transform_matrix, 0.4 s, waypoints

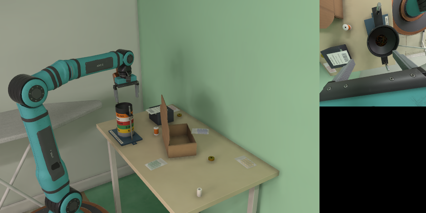R 532 129 213, 0 0 -100, -99 12 0, 110. Camera -273 -1287 870, 54 74 -41, 80 -60 -3
matrix: -0.116 -0.993 0.000 0.532 -0.993 0.116 -0.002 0.129 0.002 0.000 -1.000 0.213; gripper: 0.110

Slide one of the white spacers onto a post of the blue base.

matrix: -0.117 -0.993 0.004 0.657 -0.993 0.117 0.003 0.199 -0.003 -0.003 -1.000 0.155; gripper: 0.070
